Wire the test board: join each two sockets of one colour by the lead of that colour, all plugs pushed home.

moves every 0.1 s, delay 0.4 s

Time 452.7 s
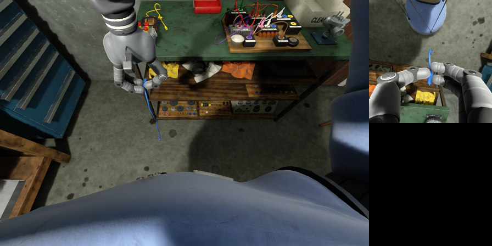C562 R470587326500600500400500490000t500488659i515508660m485513661e571486364 E500562

R499497499
R499494499e502497501
R499491499e502494501
R499489499e501491501
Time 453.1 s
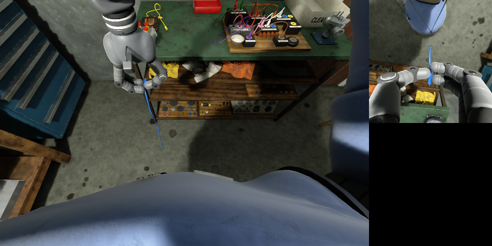C562 R470587326500600500400500490000t500488659i515508660m485513661e571486364 E500562

R499486499e502488501
R499482499e502484501
R499480499e502482501
R499477499e502480500
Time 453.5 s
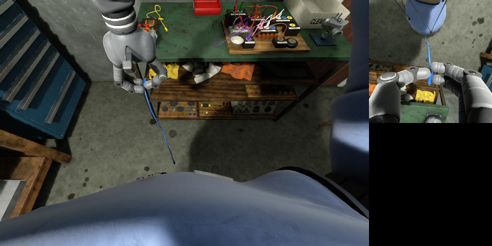C562 R470586326500600500400500490000t500488659i515508660m485513661e571486364 E500562

R499474499e503479499
R499473499e503478499
R499475499e502479500
R499477499e502480500
